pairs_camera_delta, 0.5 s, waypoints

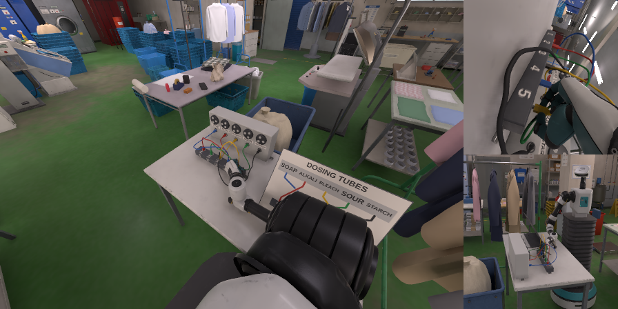R 41 61 858, 53 -26 81, -80 -47 37, 1, tips 16 36 105, 18 58 108, 6 46 62, -10 43 56, -22 42 51. Base. Head -49 44. Camera 1515, 0 -72 -70

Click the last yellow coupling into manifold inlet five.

position x=+7 y=+11 z=+5 rotation rx=-0.6 ry=+0.3 rz=-0.2 grip=-1 thumb thumb_x=+5 thumb_y=+22 thumb_z=-14 index index_x=+5 index_y=-22 index_z=-15 ring ring_x=+0 ring_y=+0 ring_z=+0 little little_x=+0 little_y=+0 little_z=+0 | base forward=+0 left=+0 turn_left=+0.0
